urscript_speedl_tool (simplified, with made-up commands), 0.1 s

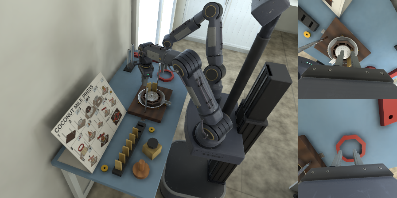R 171 937 1211, 0 100 0, 56 0 83, 34. L 30 837 949, 0 100 0, -33 0 94, 22. Base. Camera 1005, 5 72 70, 100 -7 0

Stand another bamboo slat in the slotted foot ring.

right: speedl(in_tool([0.000, 0.000, 0.000, 0.00, 0.00, 0.00]), a=5)
right: rq_move(175)
left: speedl(in_tool([0.147, -0.222, -0.016, -0.01, -0.01, 0.69]), a=5)
left: rq_move(204)
set_base([0.000, 0.000, 0.00])
